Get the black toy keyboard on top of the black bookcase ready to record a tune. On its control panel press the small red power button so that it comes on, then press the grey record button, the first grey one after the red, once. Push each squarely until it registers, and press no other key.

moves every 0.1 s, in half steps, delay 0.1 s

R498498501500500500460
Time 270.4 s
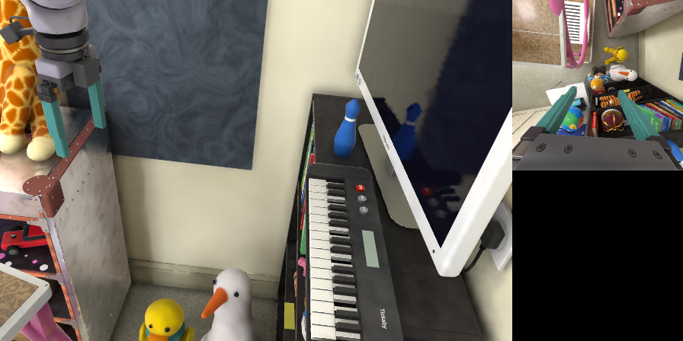C539 R440609397500600500536500593080e389505325

R510500503500500500460
R530502505501498497460
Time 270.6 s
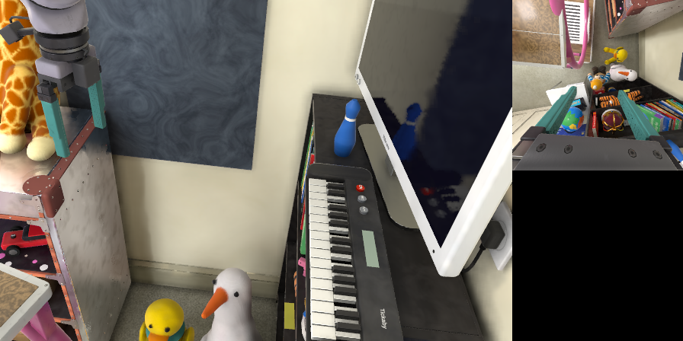C539 R440609397500600500536500593080e389505325

R552506511502496495500
R569508515501494493500
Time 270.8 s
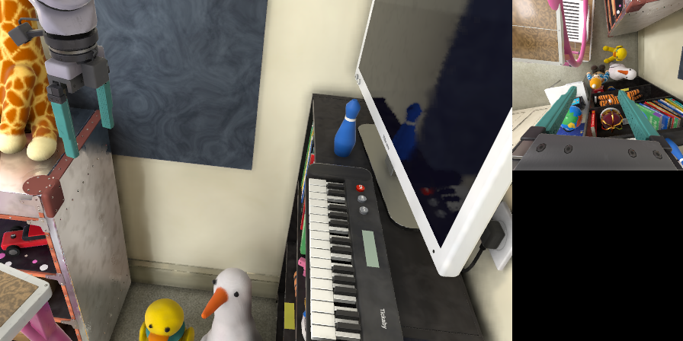C539 R445609398501600501535499594069e390505326

R585510517503494492460
R594510518503494492460
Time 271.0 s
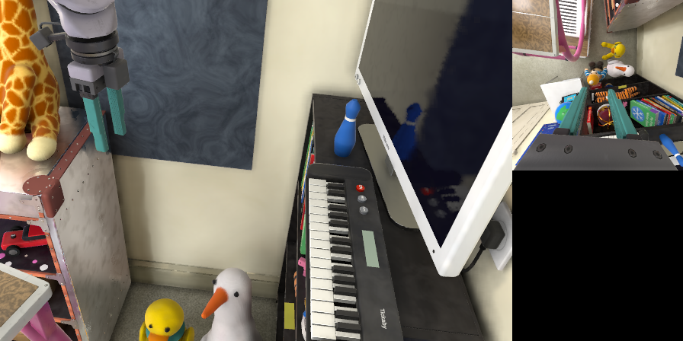C539 R453611400503600501533498594038e394507330

R598512518503494492500
R596512519505494491500
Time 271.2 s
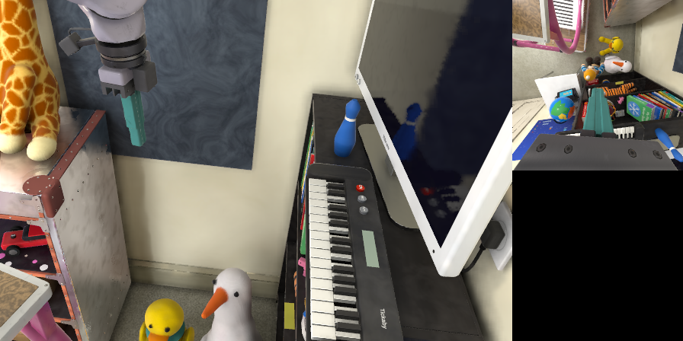C539 R464612402506600502531496595000e399508334

R598512518504494490500
R601512519504492490500
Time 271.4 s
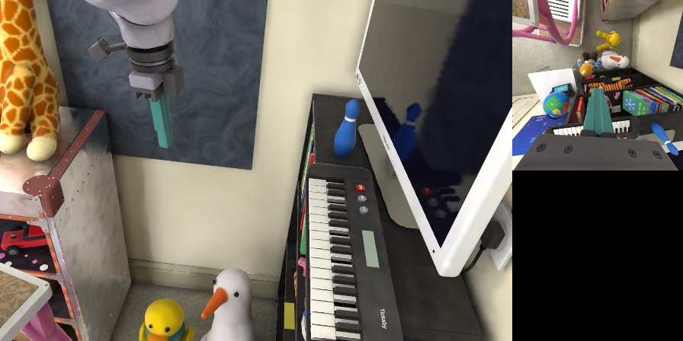C539 R475614404509599504528493596000e404511338

R599514520503492490500
R598514518503494490500
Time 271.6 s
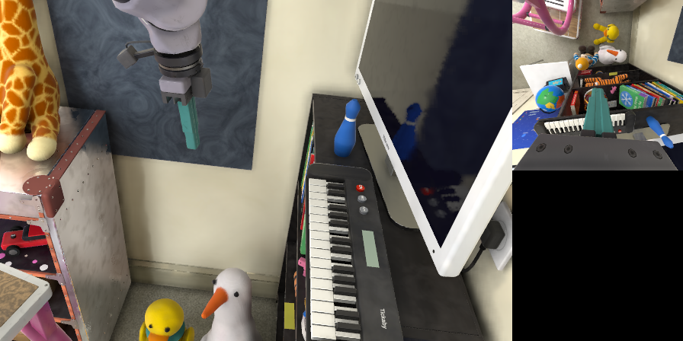C539 R486615406512599506525491596000e410514341

R596514519505494491500
R596514519505492491500
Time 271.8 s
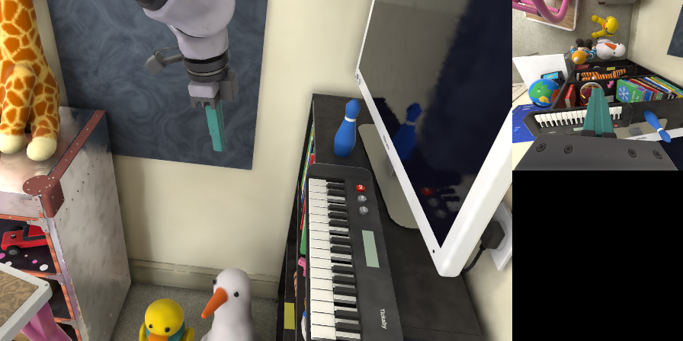C539 R497617408515599507523490597000e417517345

R598514518504492490500
R596514519504494490500
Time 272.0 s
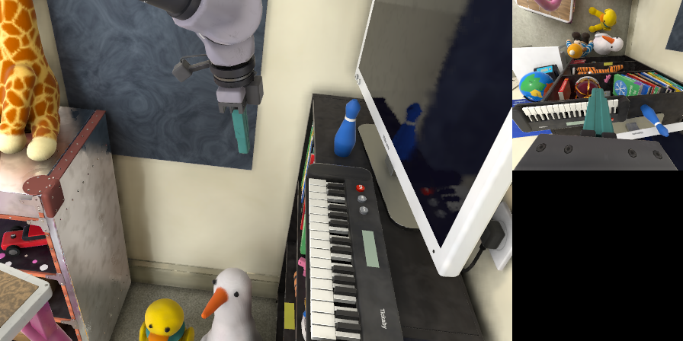C539 R508619411518598509519487597000e423522348

R596516519504494490500
R598518518503494490500
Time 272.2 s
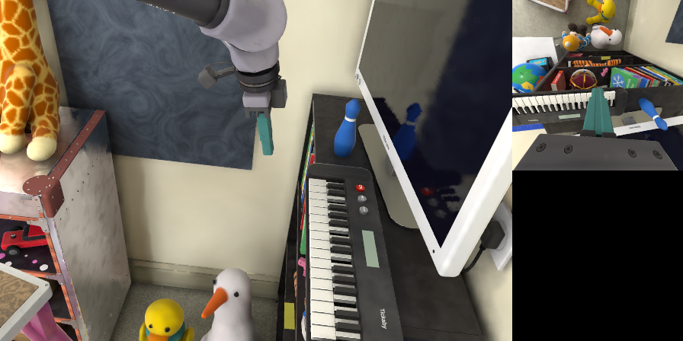C539 R519621413521597511516485598000e430526350

R596518519503492492500
R596520519505492491500
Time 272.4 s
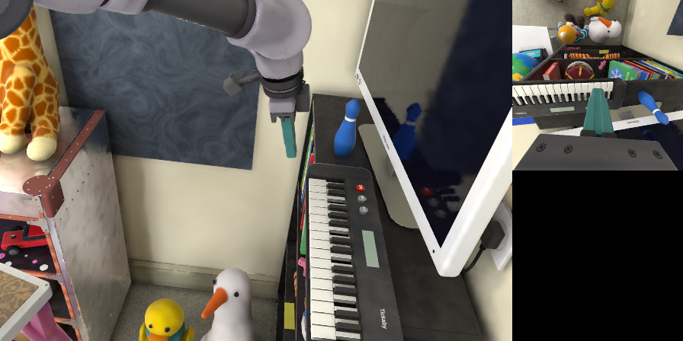C539 R530623415523596512514484598000e437533353

R596522517504494490500
R594524518504494490500
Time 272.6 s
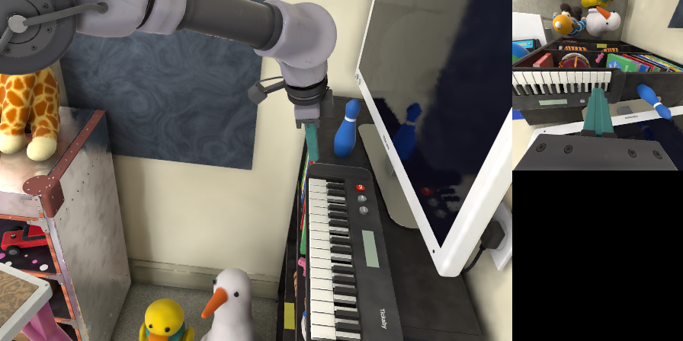C539 R541626417526596515510482598000e444540355

R587524516503494492500
R577524514502496495500
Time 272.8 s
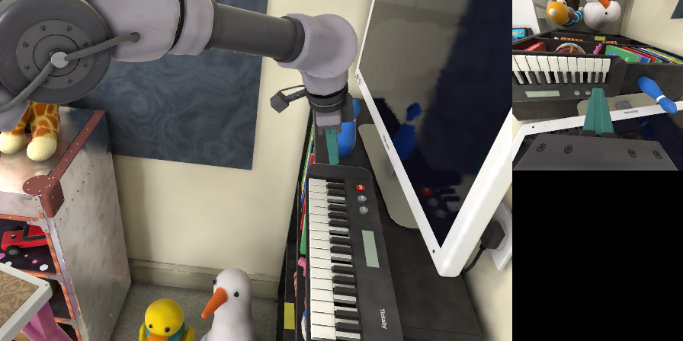C539 R552629419528595516507481598000e451548357

R562522514
R549520508501500497500
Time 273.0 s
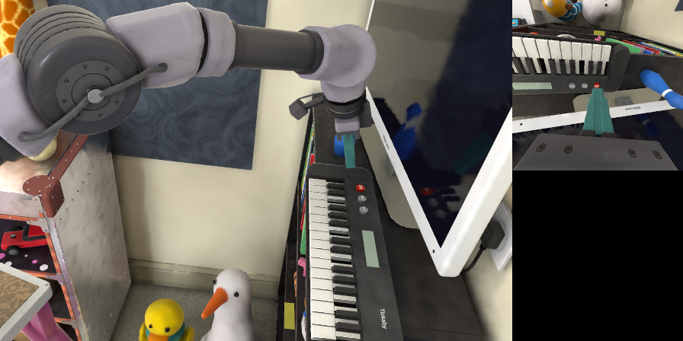C539 R560632421529594517506480598000e458558358

R535514505
R524512505
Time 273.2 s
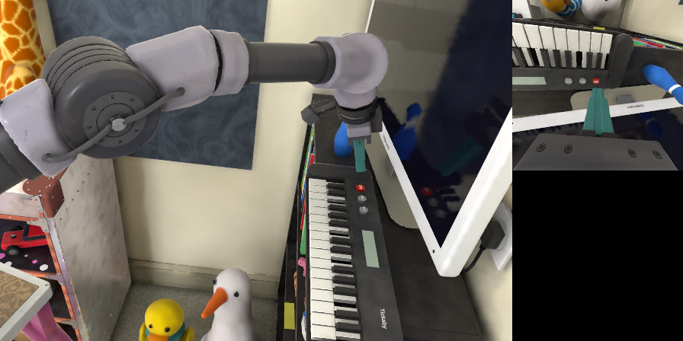C539 R565634421530594517506480598000e462567360

R514508503
R506504500
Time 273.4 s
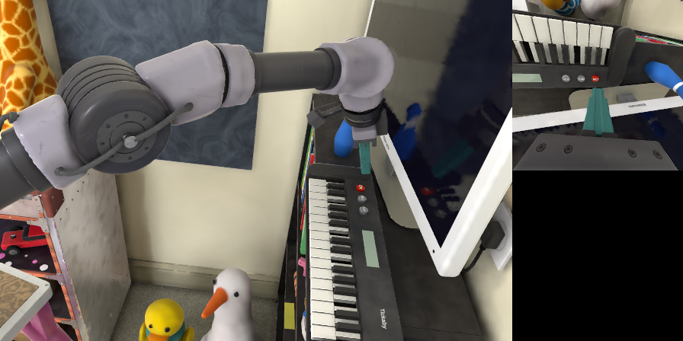C539 R567636422530594517506480598000e464573361

R502500499
hold
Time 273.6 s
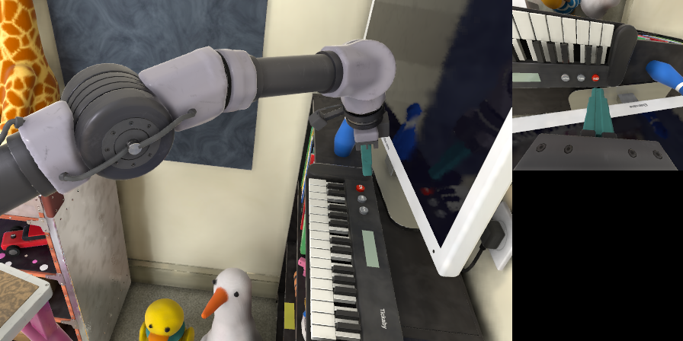C539 R568636422530594517506480598000e465575361

hold
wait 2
R496494500
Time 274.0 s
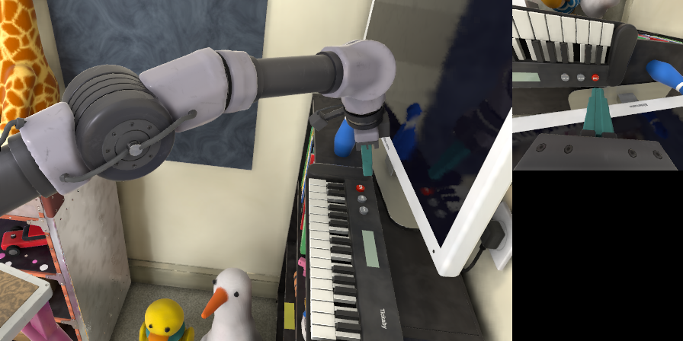C539 R568636422530594517506480598000e465576361

R496492500
hold
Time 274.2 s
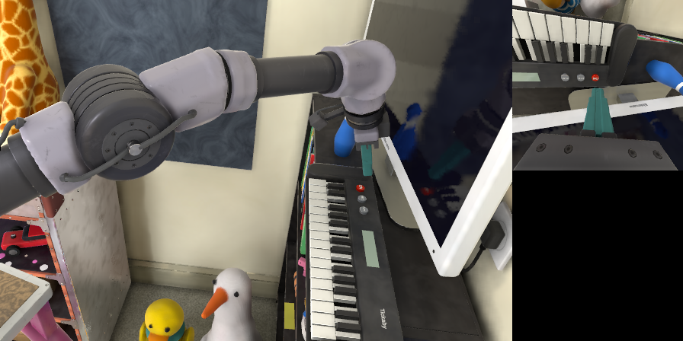C539 R568636422530594517506480598000e465575361

hold
hold
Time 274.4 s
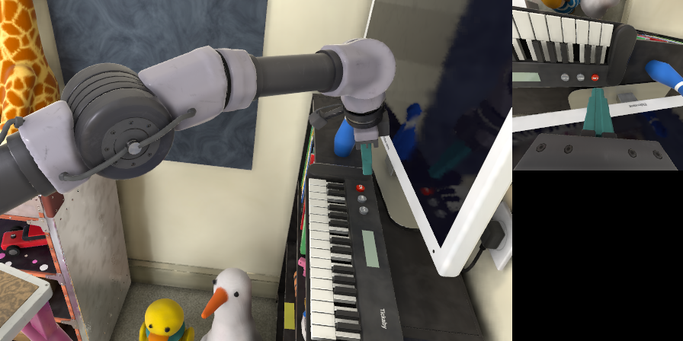C539 R568636422530594517506480598000e465575361

R497508503
R499520509
R499530509
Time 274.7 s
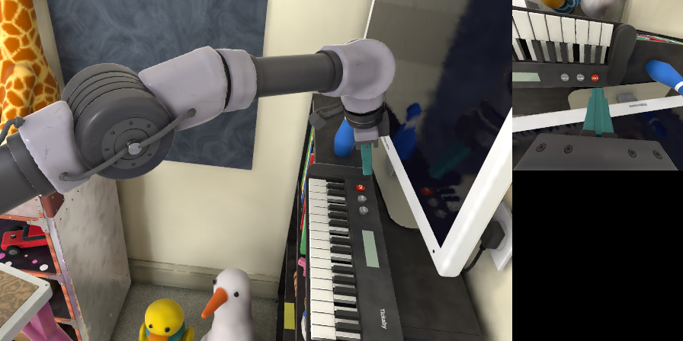C539 R568637423530594518506480598000e465576362

R498534505
R497530503
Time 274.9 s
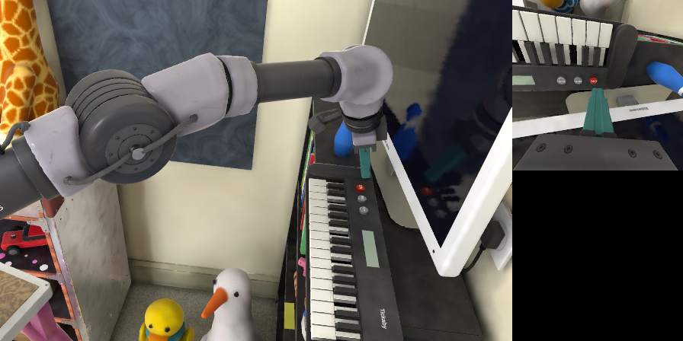C539 R568640424530594517506480598000e466578362

R498524501
R497518499
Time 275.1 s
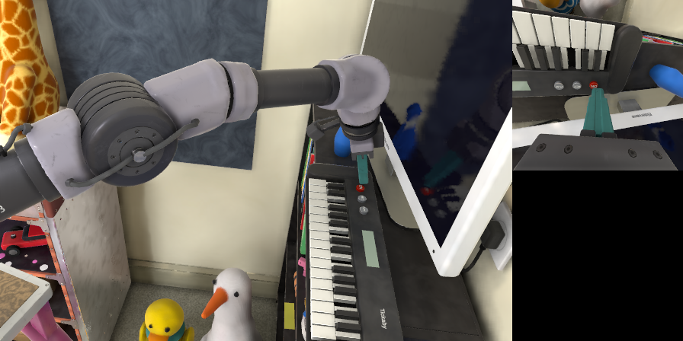C539 R568644424530594517506480598000e466579363

R497514499
R497508499
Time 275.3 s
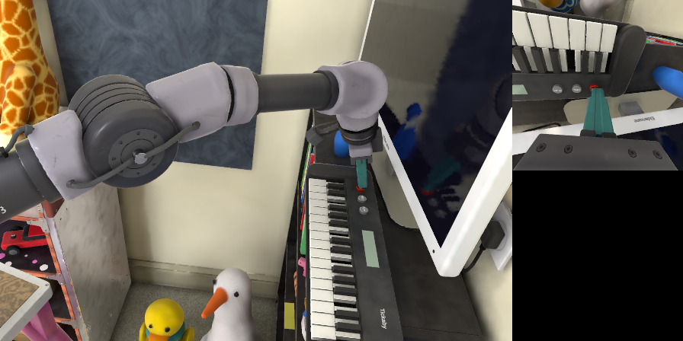C539 R568646424530594517506480598000e466580363

hold
hold
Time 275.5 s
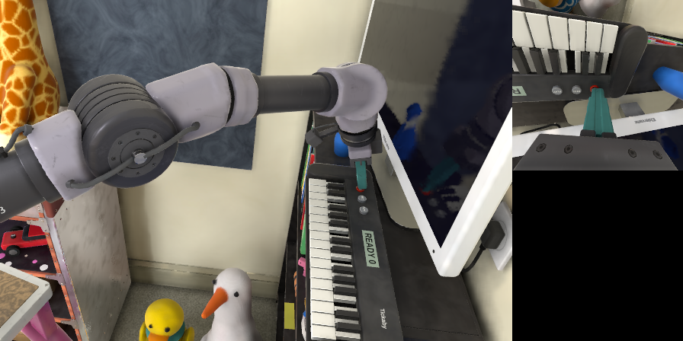C539 R568647424530594518506480598000e466579363

R497490499
R497476497
R496470484
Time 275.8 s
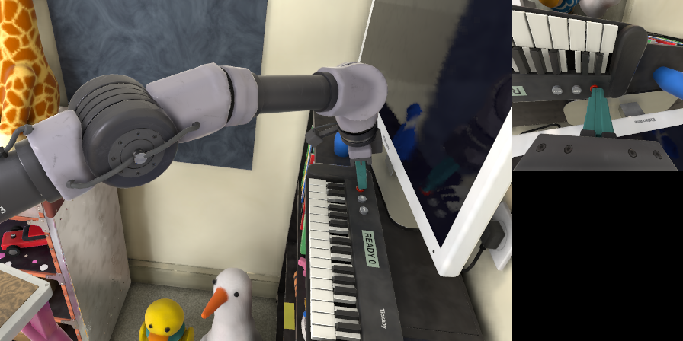C539 R568646424530594517506480598000e466579363

R496472469
R496484463
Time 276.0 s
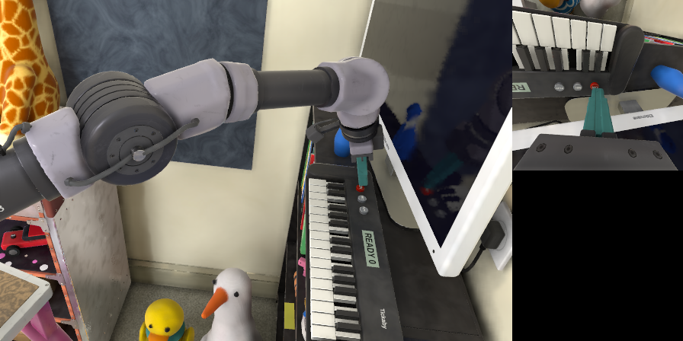C539 R568644423530594517506480598000e466577362

R495502465
R495516476
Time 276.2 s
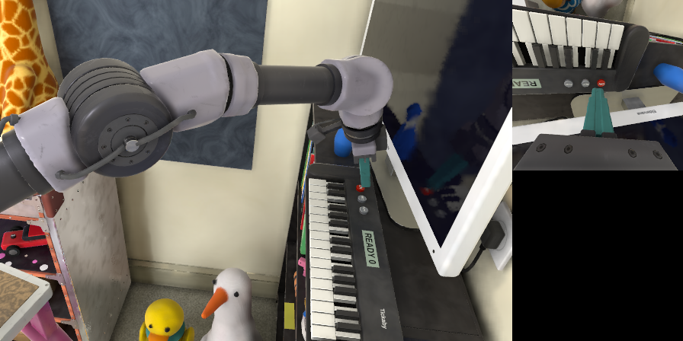C539 R568642419530594518506480598000e465572359

R495520489
R497520497
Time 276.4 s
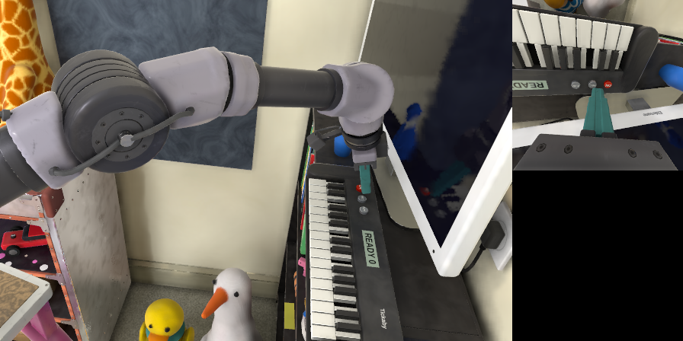C539 R568644416530594518506480598000e465569358

R497516499
hold
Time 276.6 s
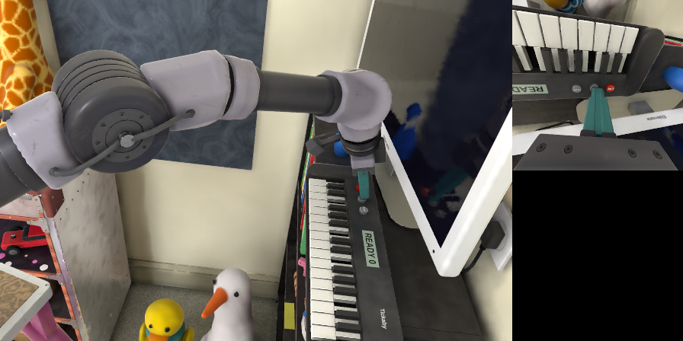C539 R567646416530594518506480598000e465570357

R497504499
hold
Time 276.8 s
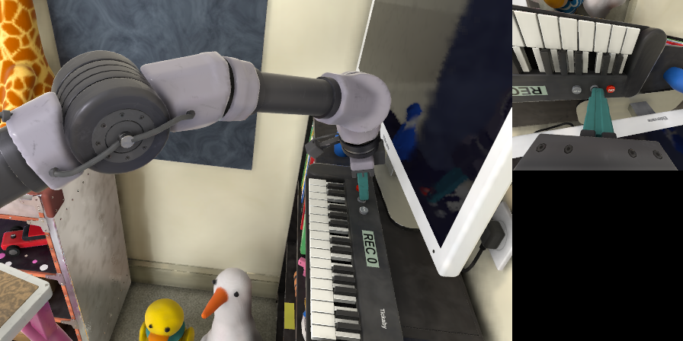C539 R567647416530594518506480598000e465570357

hold
R497474499500500500540
R495446498500500500540
R481424501500500500540
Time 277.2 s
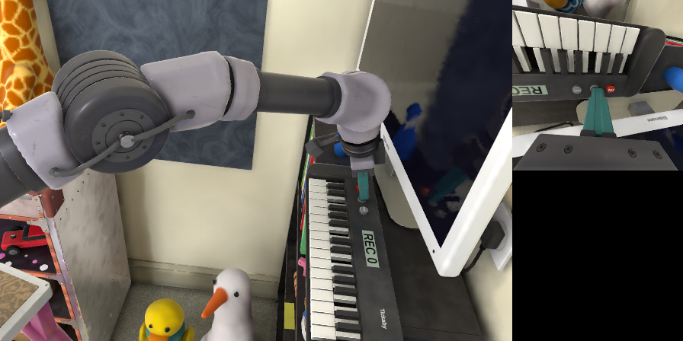C539 R567645416530594518506480598000e465569357

R463420504500500500540
R440424507500500500540
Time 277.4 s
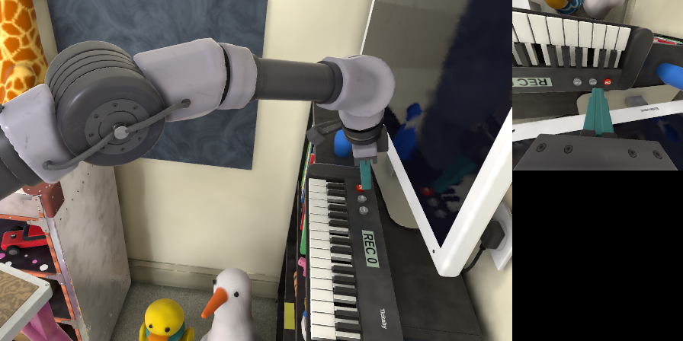C539 R566638416530594518506480598000e463565357

R425436507500500500540
R434452508500500500540
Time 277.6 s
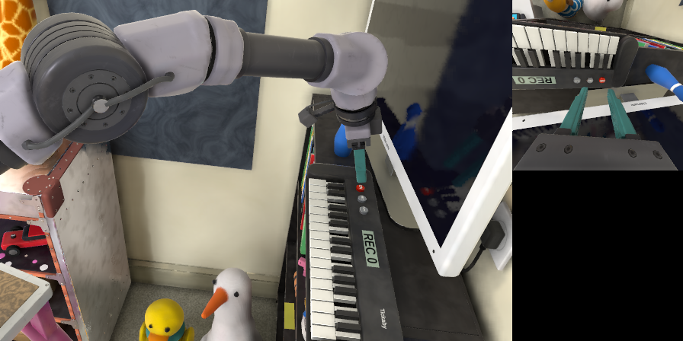C539 R560630417530594518506480598040e458557356

R450470505
R473488502
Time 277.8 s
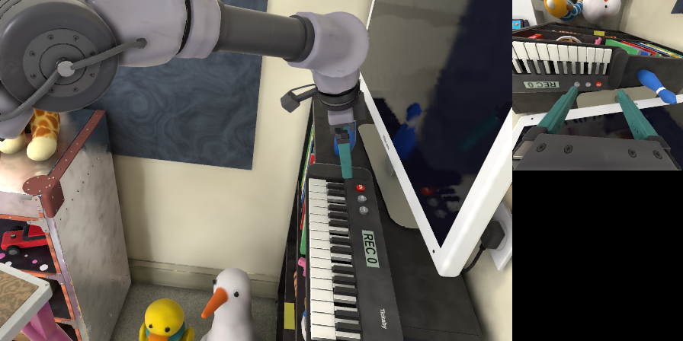C539 R553624418530594518506479598080e452548355

R489494500
hold
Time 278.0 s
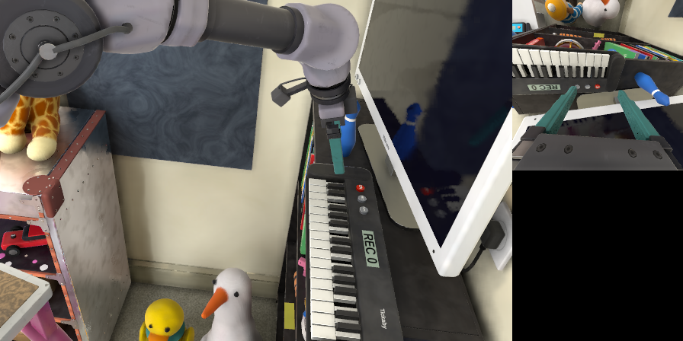C539 R550623418530594518506480598080e450545355

hold
hold
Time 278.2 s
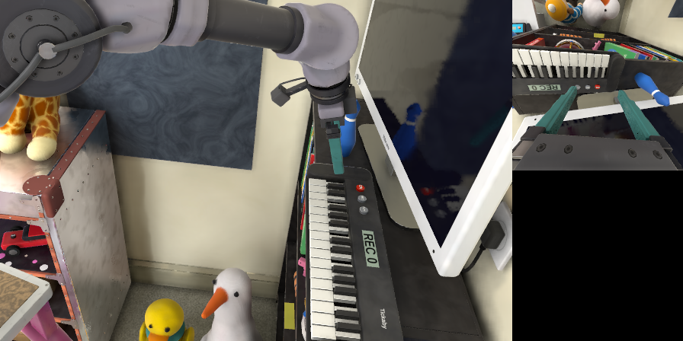C539 R550623418530594518506480598080e450545355

hold
hold
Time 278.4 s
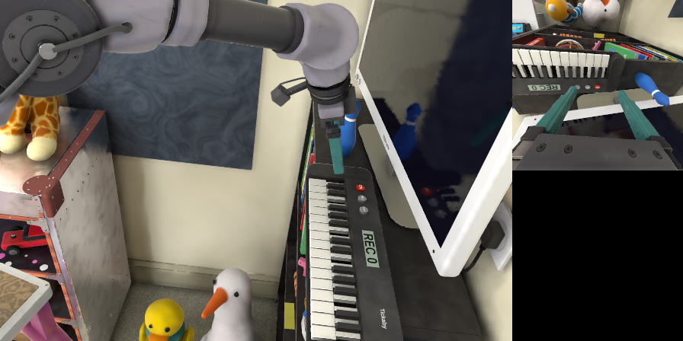C539 R550623418530594518506480598080e450545355

hold
hold
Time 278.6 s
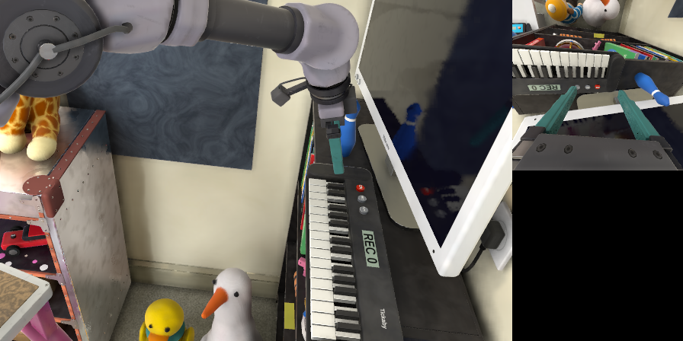C539 R550623418530594518506480598080e450545355

hold
hold
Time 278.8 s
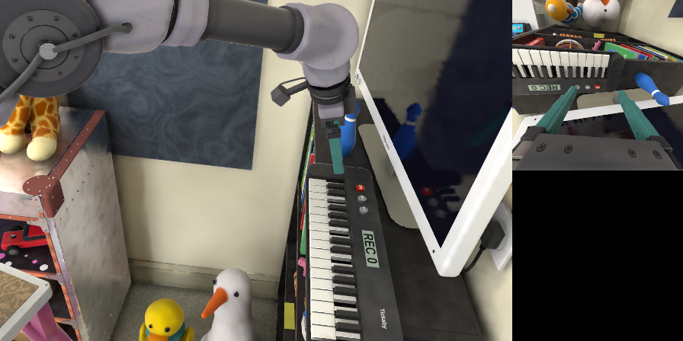C539 R550623418530594518506480598080e450545355

done
